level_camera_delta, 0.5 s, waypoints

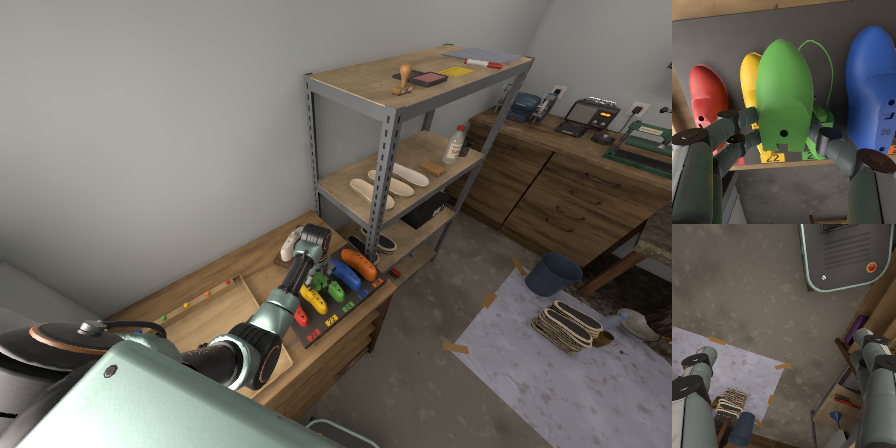R 308 743 -57, 10 99 -3, -87 10 48, 126, tips 0 -75 146, 12 74 147, -12 74 147. L -59 739 440, -1 100 1, 85 1 52, 40, tips 0 29 145, 12 -31 147, -12 -26 147. Base. Camera 1680, 0 72 70, 100 0 0

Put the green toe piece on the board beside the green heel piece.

R500500500i500500500m500500500 L533507532502484501485t500479493i500517496m500516495 B500500500
